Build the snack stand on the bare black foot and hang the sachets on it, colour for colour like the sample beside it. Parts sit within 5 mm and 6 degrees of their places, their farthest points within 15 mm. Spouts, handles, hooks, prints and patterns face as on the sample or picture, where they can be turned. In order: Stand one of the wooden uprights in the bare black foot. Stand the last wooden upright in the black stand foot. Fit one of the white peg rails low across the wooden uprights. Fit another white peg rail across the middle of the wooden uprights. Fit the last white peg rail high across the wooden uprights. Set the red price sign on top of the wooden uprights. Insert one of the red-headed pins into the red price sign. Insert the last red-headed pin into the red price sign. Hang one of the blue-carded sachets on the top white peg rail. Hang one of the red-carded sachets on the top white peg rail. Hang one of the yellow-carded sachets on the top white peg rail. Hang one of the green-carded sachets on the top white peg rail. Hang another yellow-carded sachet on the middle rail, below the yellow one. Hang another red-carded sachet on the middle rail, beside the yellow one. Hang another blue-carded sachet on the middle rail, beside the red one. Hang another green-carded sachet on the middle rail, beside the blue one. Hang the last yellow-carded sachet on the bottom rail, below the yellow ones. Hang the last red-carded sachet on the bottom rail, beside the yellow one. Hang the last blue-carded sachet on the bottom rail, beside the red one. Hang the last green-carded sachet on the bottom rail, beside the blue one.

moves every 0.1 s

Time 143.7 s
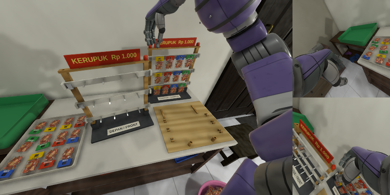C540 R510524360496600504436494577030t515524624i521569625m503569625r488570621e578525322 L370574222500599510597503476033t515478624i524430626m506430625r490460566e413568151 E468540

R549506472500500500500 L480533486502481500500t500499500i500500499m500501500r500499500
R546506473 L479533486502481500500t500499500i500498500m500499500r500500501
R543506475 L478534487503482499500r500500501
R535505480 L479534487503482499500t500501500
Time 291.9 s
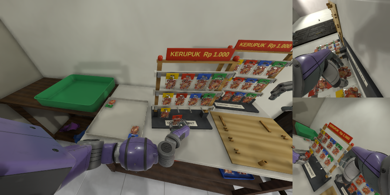C540 R616560315480591537455458579030t515524624i521569625m503569625r488570621e616551215 L546621338498529596400503497046t515484625i523423626m506422626r490459561e448601287 E529540

L511501518500508507500
L504500512499503502500
hold
hold
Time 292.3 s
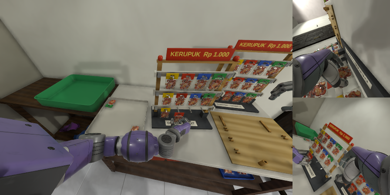C540 R616559315480591537455458579030t515524624i521569625m503569625r488570621e616551215 L548621342501529596400500501046t515484625i523423626m506422626r490459561e449598292 E529540

L500500500
L500500501
L500501506500500499500
L500501511
L500501513500499499500t499496499i500502500m500502499
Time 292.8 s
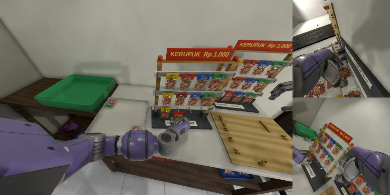C540 R616559315480591537455458579030t515524624i521569625m503569625r488570621e616551215 L548621344501529596400501501046t515484625i523423626m506422626r490459561e449598293 E529540

L500500512
L501499511
L500500512
L500501510
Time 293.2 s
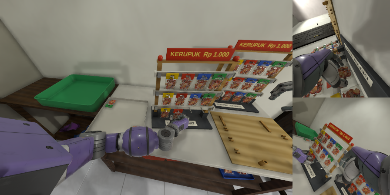C540 R616559315480591537455458579030t515524624i521569625m503569625r488570621e616551215 L548621349500529596400501500046t514484624i523423626m506422625r490459561e450597294 E529540

L501502508
L501502504
hold
L500500500
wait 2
L500501501
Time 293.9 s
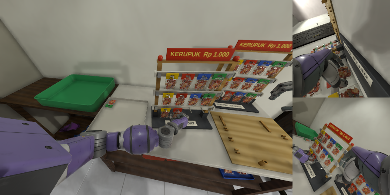C540 R616559315480591537455458579030t515524624i521569625m503569625r488570621e616551215 L548622351500530596400501500046t514484624i523423626m506422625r490459561e450596295 E529540

L500502502t500497500i500501500m500501500
Lt500499500
Lt500501500i500499500m500499500
Lt500501500m500499500
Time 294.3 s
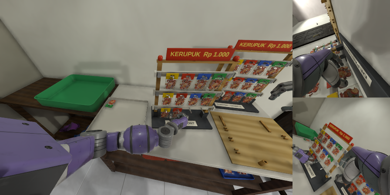C540 R616559315480591537455458579030t515524624i521569625m503569625r488570621e616551215 L548622352500530596400501500047t514485624i523423626m506422625r490459561e450596295 E529540

Lt500502500i500497500m500498500
Lt500503500i500497500m500497500
Lt500504500i500496500m500496500
Lt500503500i500496500r500500501
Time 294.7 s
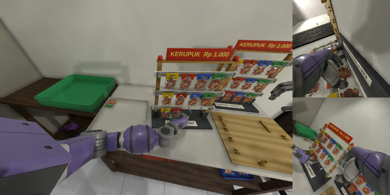C540 R616559315480591537455458579030t515524624i521569625m503569625r488570621e616551215 L548622352500530596400501500053t514488624i524419626m506419625r490459561e450596295 E529540

Lt501501500i500498500m500499500r500501503
Lr500501504
L500500498t501500500
L500499489r500500502
